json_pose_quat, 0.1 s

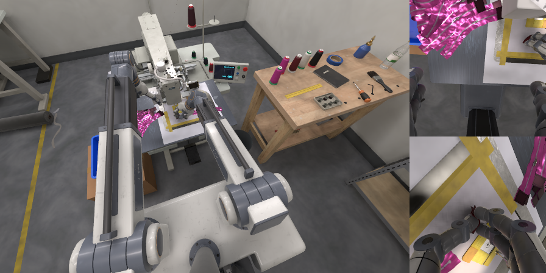R 651 -73 830, 35 44 -83, 53 64 56, 0, tips 0 -8 146, 12 4 147, -12 4 147. L 607 81 1017, 0 0 -100, 0 -100 0, 126, tips 0 75 145, 12 -74 147, -12 -74 147. Camera 25 -23 1612, 48 -17 -86, -33 -94 0
{"right": {"position": [0.651, -0.073, 0.830], "rotation": [0.095, 0.321, 0.901, 0.276], "gripper": 0.000, "thumb": [0.000, -0.008, 0.146], "index": [0.012, 0.004, 0.147], "middle": [-0.012, 0.004, 0.147]}, "left": {"position": [0.607, 0.081, 1.017], "rotation": [0.001, -1.000, 0.000, 0.000], "gripper": 0.126, "thumb": [0.000, 0.075, 0.145], "index": [0.012, -0.074, 0.147], "middle": [-0.012, -0.074, 0.147]}}

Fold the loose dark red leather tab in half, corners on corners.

{"right": {"position": [0.649, -0.075, 0.826], "rotation": [0.116, 0.314, 0.884, 0.326], "thumb": [0.000, 0.004, 0.140], "index": [0.012, -0.005, 0.143], "middle": [-0.012, -0.004, 0.143]}, "left": {"rotation": [0.001, -1.000, 0.000, -0.001]}}
